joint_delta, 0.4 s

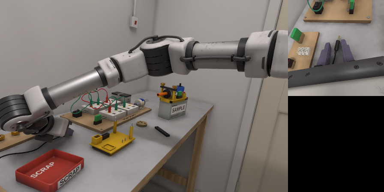R joints 14 87 -115 71 -128 103 132, 867 23 798, 28 -79 -55, -94 -34 0, 27. Torso joints 622. Base. Camera 377 411 1079, 46 -86 -23, -86 -49 10

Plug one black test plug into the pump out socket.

R499497498496499497500500
